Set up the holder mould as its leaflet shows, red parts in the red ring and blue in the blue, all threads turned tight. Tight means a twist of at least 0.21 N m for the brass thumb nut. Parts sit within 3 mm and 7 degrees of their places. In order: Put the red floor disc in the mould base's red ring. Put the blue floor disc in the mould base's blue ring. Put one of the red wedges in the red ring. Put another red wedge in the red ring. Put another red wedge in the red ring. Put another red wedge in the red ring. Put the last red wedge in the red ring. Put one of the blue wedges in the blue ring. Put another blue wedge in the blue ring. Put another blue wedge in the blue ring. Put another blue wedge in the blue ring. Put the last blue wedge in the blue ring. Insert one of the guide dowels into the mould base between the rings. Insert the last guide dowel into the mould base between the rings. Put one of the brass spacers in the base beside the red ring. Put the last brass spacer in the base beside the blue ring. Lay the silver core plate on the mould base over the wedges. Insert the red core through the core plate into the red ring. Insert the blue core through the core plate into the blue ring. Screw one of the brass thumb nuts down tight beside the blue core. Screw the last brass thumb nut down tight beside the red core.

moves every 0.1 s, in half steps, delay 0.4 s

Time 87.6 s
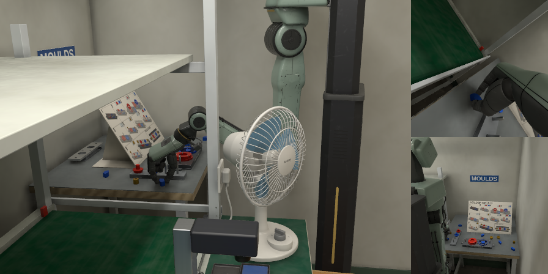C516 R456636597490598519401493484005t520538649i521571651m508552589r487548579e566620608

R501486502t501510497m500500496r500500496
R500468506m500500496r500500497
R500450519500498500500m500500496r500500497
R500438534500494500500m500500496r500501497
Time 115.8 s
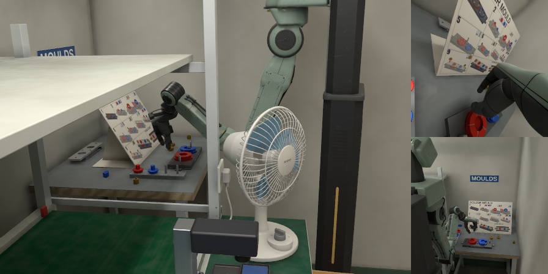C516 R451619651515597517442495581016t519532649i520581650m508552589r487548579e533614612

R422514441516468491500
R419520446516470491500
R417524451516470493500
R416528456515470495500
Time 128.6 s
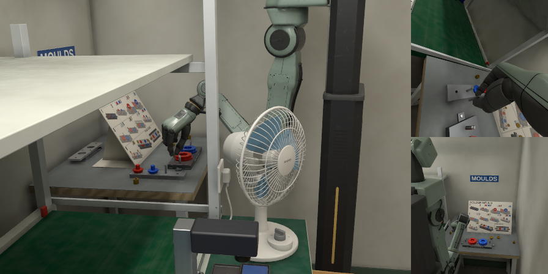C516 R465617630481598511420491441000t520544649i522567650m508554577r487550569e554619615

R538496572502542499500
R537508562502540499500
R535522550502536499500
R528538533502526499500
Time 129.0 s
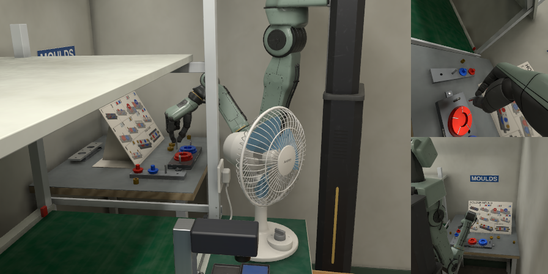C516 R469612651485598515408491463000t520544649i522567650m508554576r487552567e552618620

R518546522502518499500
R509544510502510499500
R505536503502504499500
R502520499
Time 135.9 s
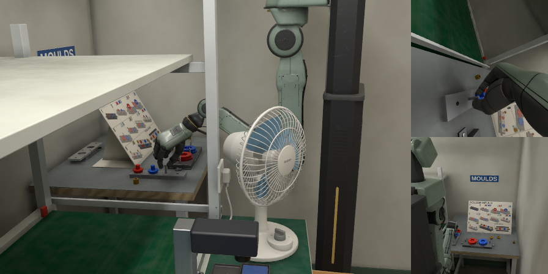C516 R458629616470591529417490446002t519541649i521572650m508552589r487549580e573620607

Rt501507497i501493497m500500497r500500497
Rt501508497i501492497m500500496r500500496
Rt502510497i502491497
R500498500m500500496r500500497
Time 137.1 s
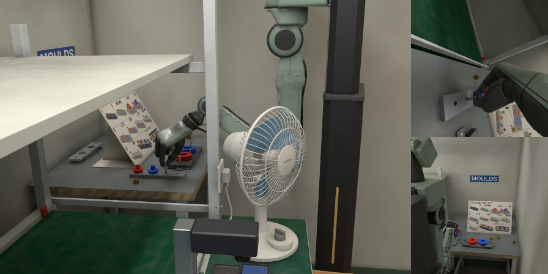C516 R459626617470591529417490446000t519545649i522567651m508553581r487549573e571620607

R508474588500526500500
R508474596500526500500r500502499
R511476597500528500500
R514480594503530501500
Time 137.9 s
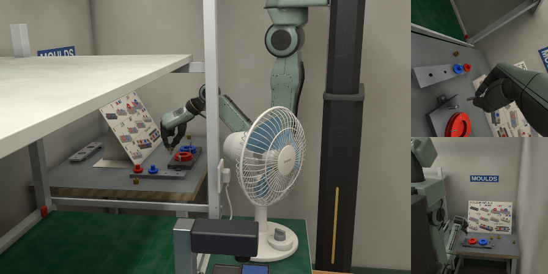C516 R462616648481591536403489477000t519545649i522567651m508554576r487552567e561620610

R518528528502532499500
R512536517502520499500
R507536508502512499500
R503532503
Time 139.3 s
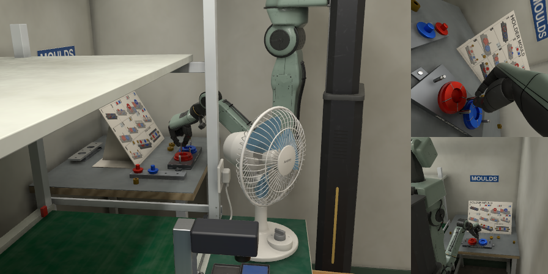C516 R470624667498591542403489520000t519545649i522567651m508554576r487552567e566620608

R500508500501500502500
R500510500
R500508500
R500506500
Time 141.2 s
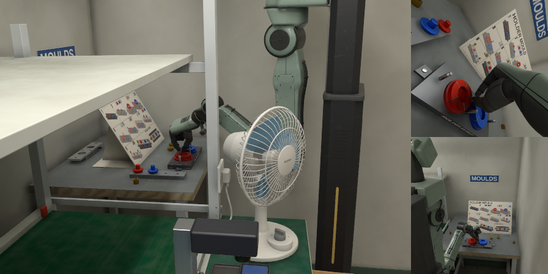C516 R470629666495591542403486520000t519544649i522567651m508554576r487552567e571620606

Rt500497500i500503500
Rt500494500i499506500m500499503r500498503
Rt500495500m500497505r500497507
Rm500499508r500497509
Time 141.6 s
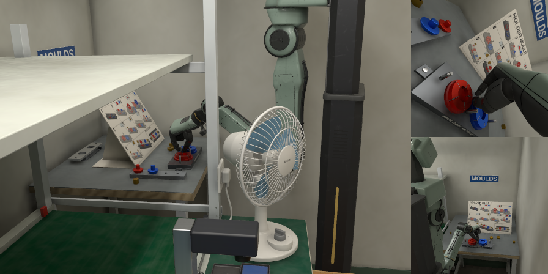C516 R470629667495591542403486520000t519543649i522569651m508554576r487552567e571620606

Rr500498508
Rm500500504r500499505
R500498500i500499499m500500503r500500503
R500488500m500500503r500500502
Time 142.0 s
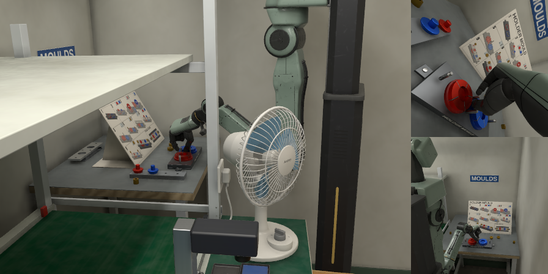C516 R470629667495591542403486520006t519538649i521574651m508551581r487549573e571620606

R500476500t500499500i499501500m500500503
R499466498t500495500i499505500m500500503
R495458491t500492500i499508500m500501502
R484450478496498499500t500494500
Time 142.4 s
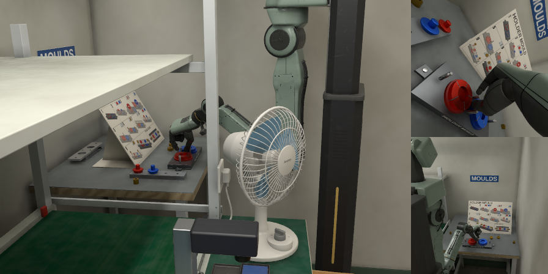C516 R470628667495591542403486520006t519537649i521574650m508552586r487548579e570620606

R474450460491494499500
R463458438487490498500
R451468419483488499500
R446478410483488499500
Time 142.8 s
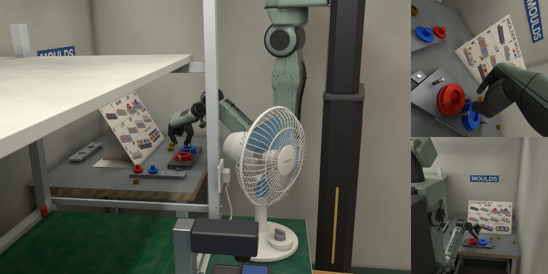C516 R469619664495591541403486520016t519531649i520580650m508553589r487548580e565620609

R442490407480488498500
R442500405480486498500
R442510405480486498500
R442520407480486498500
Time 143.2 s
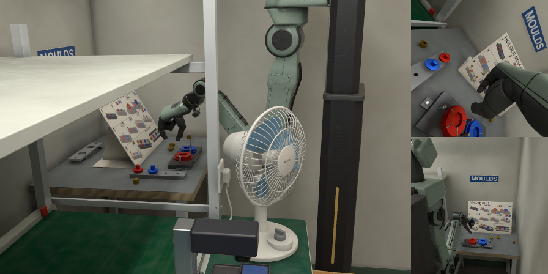C516 R459611647493595530402488513018t519530649i520582650m508553589r487548580e553619612

R443528409480488498500
R444540411480488498500
R448550418482488497500
R459556431485492499500
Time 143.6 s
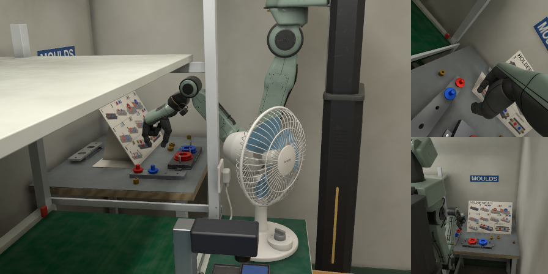C516 R446613626493598516400492505018t519530649i520582650m508553589r487548580e543617611

R468556447489494499500
R481548468492496501500
R489536487
R497520497498498501500
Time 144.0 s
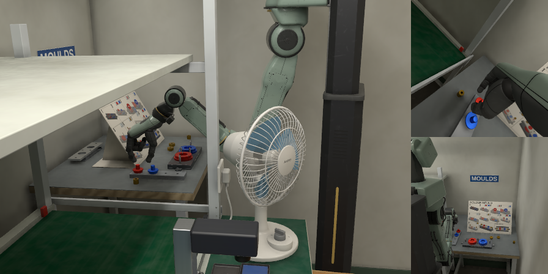C516 R435623607495600504400495498018t519530649i520582650m508553589r487548580e539616609

hold
hold
hold
hold
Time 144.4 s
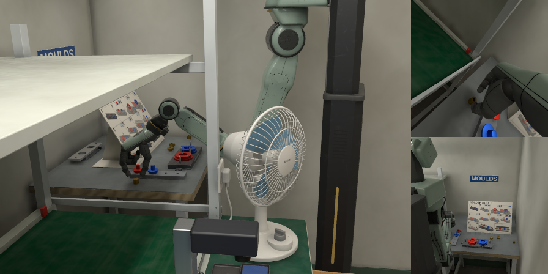C516 R432631603495600500400495496018t519530649i520582650m508553589r487548580e540617608

R500510500
R501520502498502501500t500502500i500499500
R501524502t500506500i500495500
R500520500
R500512500t500505500i500495500
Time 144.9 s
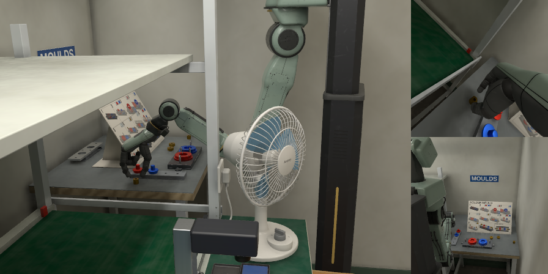C516 R432631603495600500400495495018t519530649i520582650m508553589r487548580e541617608

Rt500504500i500495500
Rt500503500i500495500
Rt500504500i500495500
Rt500501499i500498499
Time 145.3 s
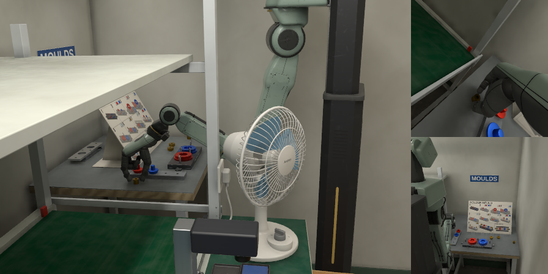C516 R432636603495600499400495496010t519536649i520578650m508553589r487548580e543617609

Rt501505498i501494498m500500499r500500499
Rt501508497i502491497m500500496r500500496
Rt501510497i501491497
R500498500t501509498m500500496r500500496
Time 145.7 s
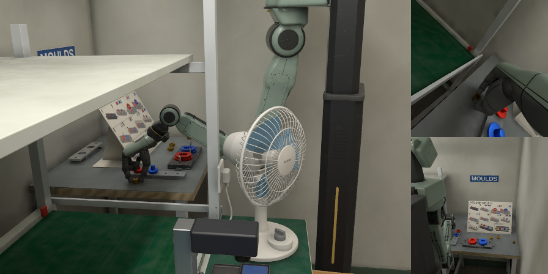C516 R432636603495600499400495496006t519538649i521574651m508553589r487548580e543617609

R503486501m500500496r500500497
R506470504m500500496r500500497
R516454518m500500496r500500497
R531442532m500500496r500501497
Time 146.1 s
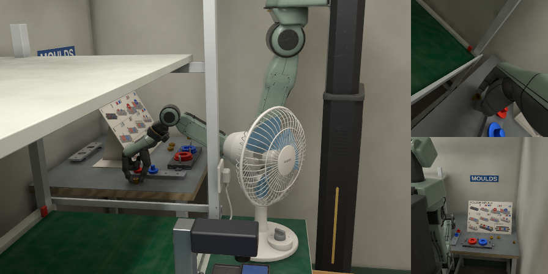C516 R432636603495600499400495496005t520539648i521573650m508553586r487548576e543617609

R551438553
R567442569m500500497r500501497
R576452578m500500497r500501497
R579464581
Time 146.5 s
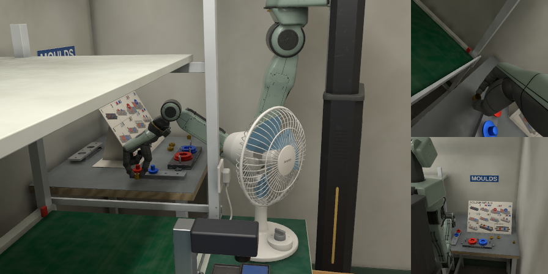C516 R435629605495600499400495496005t519538648i521573650m508553581r487548572e542617610

R582478585
R582494583m500501499r499502499
R572510571
R558522557
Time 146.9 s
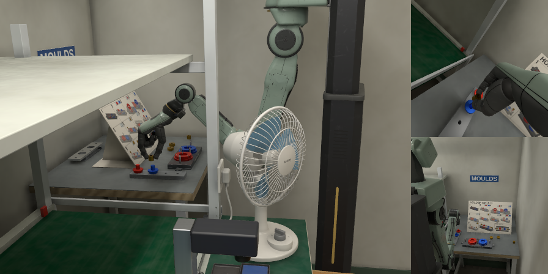C516 R450617621494600499400494496005t519538648i521573650m508553577r487550569e547618613

R537528536
R517528520
R507518508
hold
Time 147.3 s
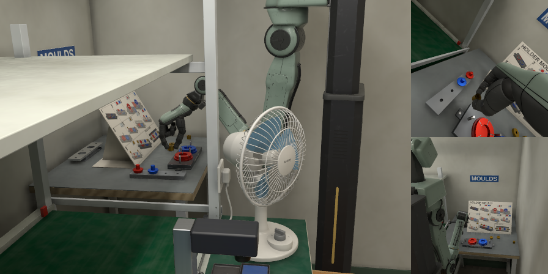C516 R466617637494600499400494496006t519538648i521573650m508554576r486552567e557619613

hold
R500500500499500498500
hold
hold
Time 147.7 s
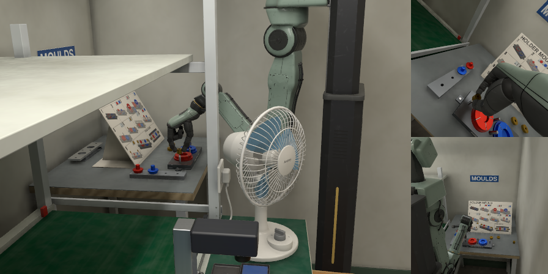C516 R470621641495600499400495496006t519538648i521573650m508554576r486552567e560620612

hold
R499500498502498499500
R499502498504498499500
R499504498
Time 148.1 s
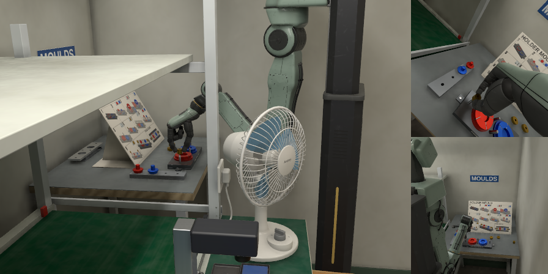C516 R470621641496600499400496496006t519538648i521573650m508554576r486552567e559620612

R500506500
R500508500
R500508500
R500506500
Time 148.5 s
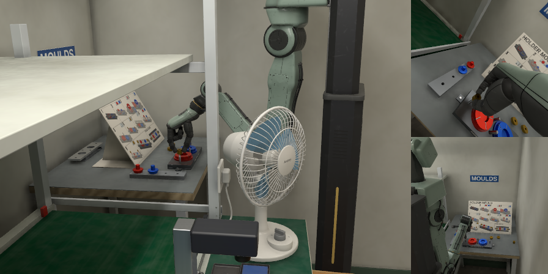C516 R470622641496600500400496495006t519538648i521573650m508554576r486552567e559620612

R500506500
hold
hold
R500500500
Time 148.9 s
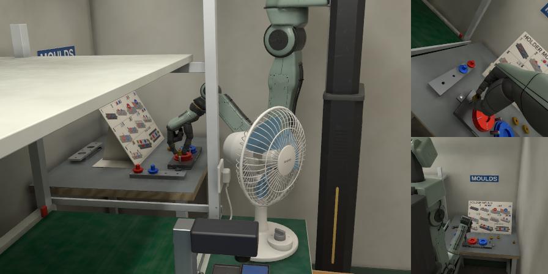C516 R470623641496600500400496495006t519538648i521573650m508554576r486552567e560620612

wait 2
R500508500
R500518500t501507498i501494498
R500522500t500502500i500498500
R500522500t500499500i500501500
R502522499
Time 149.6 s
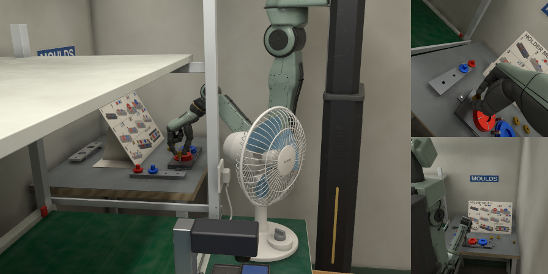C516 R470624641496600500400496495006t519538648i521573650m508554576r486552567e561620611

R500520500t500499500i500501500
R500510500t500499500i500501500
R500500500t500497500i499503500
R500488500
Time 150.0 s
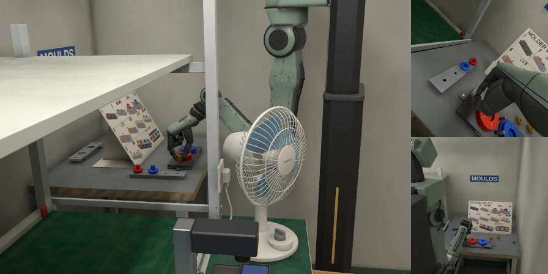C516 R470629641496600500400496495008t519537649i521574650m508554576r486552567e564620609

R501476502t500499500i500501500m500500502r500499503
R500466506t500497500i499504500m500501505r500499506
R499462517502500499500t500496500i499505500m500499505r500499506
R501462542504502501500m500498509r501499507
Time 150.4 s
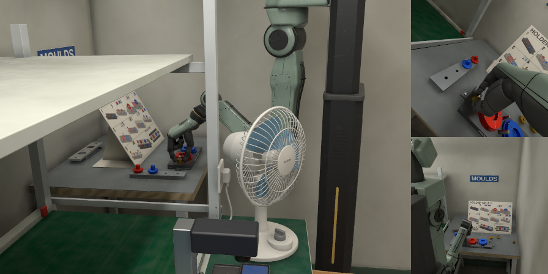C516 R470631641496600500400496495011t519535648i521576650m508554576r486552567e564620609

R503466568509506501500m500499505r501499506
R506472595511508501500m499501504r501498505
R505480612513508500500m500500503
R505488618515508499500m500500503r500499502
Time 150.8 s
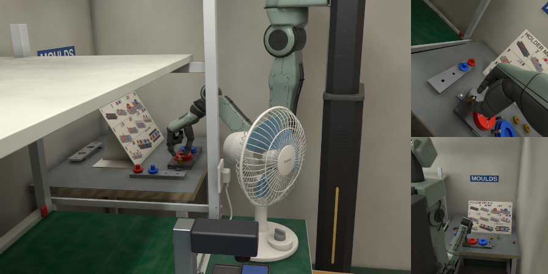C516 R470623644496600502400496496017t519531648i520581650m508554581r486551573e559619613

R506494620515510499500
R506498620516510499500m500500502
R506502620516510499500
R506506620517510501500
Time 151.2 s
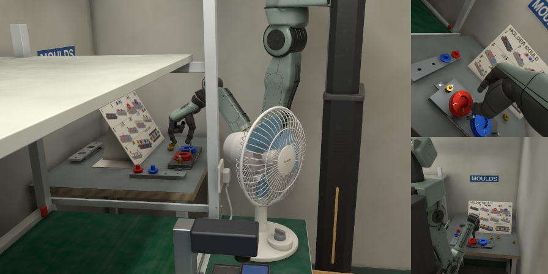C516 R471618666495599510400495501018t519530648i520582650m508553587r487549579e551618622

R504510621517510501500
R504516621516510499500
R505520618516508499500
R504526616516508499500
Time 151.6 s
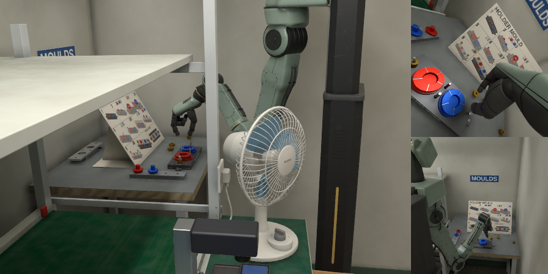C516 R473617693497598521400495508018t519530648i520582650m508552589r487548580e547615633

R504532614516510499500
R503536600515508499500
R503536581513506500500
R500534552510504499500
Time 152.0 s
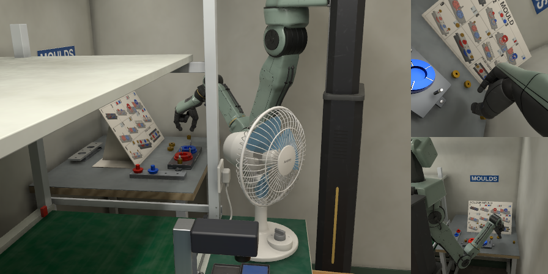C516 R474621720499595531401494514018t519530648i520582650m508552589r487548580e544611643

R499528528506504500500
R499518509
hold
hold
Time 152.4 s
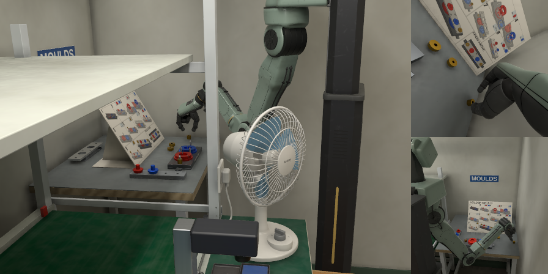C516 R475628741502592539402494519018t519530648i520582650m508552589r487548580e543609649

hold
hold
R500510500502498499500
R499520498t500501500i500498500
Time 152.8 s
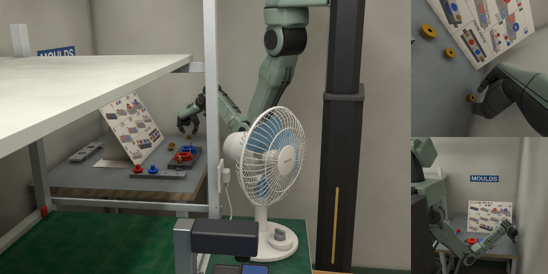C516 R475631743502591541402494520018t519530648i520582650m508552589r487548580e543609648

R499524498t501504500i501495500
R500522500501500502500
R500514500t500504500i500495500
Rt500503500i500495500
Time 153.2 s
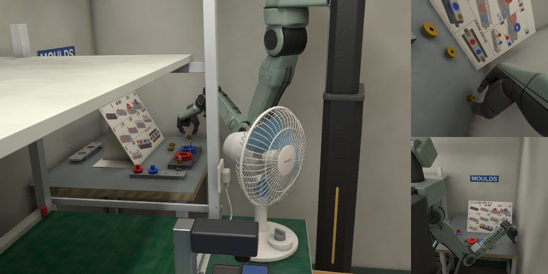C516 R475633743502591541402494519018t519530648i520582650m508552589r487548580e544610647

Rt500503500i500495500
Rt500503500i501495500
Rt500504500i501495500
Rt500499500i500499500
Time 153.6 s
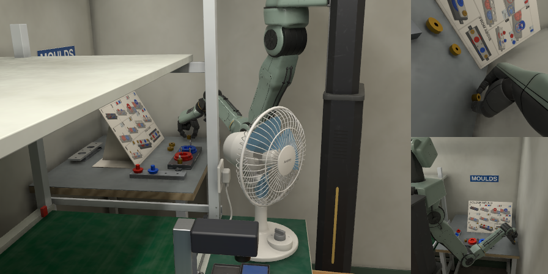C516 R475636743502591542402493519010t520535648i521576650m508553589r487548580e544610646

Rt500503499i500496498r500500499
Rt501507498i501492497m500500497r500500497
R499498498t501511497i502491497m500500496r500500496
R500486494i501492498
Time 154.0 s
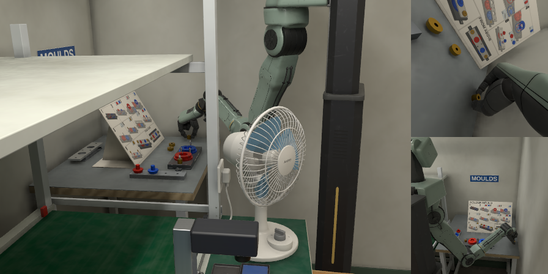C516 R475636743502591542402493519007t520537649i521573651m508553589r487548580e544610646

R501474483m500500496r500500496
R503466457m500500496
R506460429m500500496r500500497
R508458403m500500496r500501497
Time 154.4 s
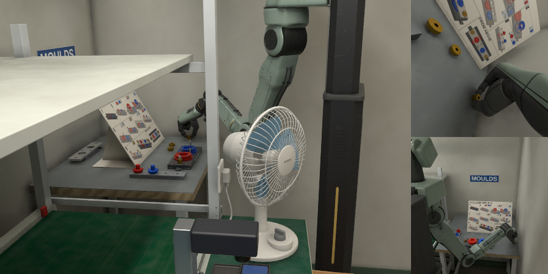C516 R475635743501591542402493519005t519538648i522571650m508553586r487548576e544610646

R508460384
R510464375497500499500t502509498m500500496r500501497
R510470375
R510480387m500501497r500501497
